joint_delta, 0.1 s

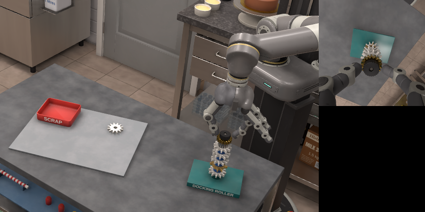R joints -83 61 -91 106 31 100 172, 518 226 207, 0 0 -100, -72 70 0, 39, tips 0 -32 176, 30 125 157, 0 30 178, -30 125 157. Torso joints 840. Camera 1533 1015 1154, -56 -60 -57, -78 62 10

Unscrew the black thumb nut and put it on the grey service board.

R501512494500505512490490t500505500m500494500r500501500
